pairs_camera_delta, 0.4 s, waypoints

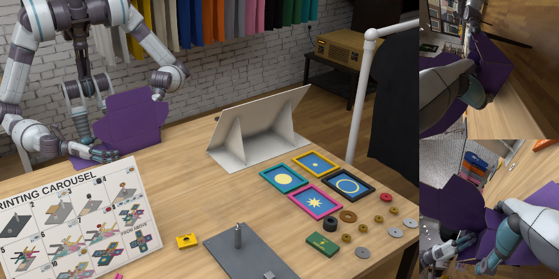R -436 10 1678, 83 -31 46, 55 58 -60, 119, tips 21 -23 144, 30 143 143, 8 148 142. L -239 -31 1748, 41 91 -7, 84 -34 42, 4, tips 22 -50 150, 29 -74 153, 6 -74 153. Base. Camera 907, -4 -85 -52

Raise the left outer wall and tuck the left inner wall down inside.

R: position x=+1 y=+4 z=+5 rotation rx=+1.7 ry=+0.8 rz=-3.5 thumb thumb_x=+0 thumb_y=+2 thumb_z=+1 index index_x=-1 index_y=-4 index_z=+2 middle middle_x=-2 middle_y=-3 middle_z=+1 | L: position x=-2 y=+10 z=+6 rotation rx=-7.9 ry=+2.8 rz=-4.1 grip=-4 thumb thumb_x=+2 thumb_y=-18 thumb_z=-7 index index_x=+0 index_y=+9 index_z=-3 middle middle_x=+0 middle_y=+7 middle_z=-3 | base forward=+0 left=+0 turn_left=+0.0
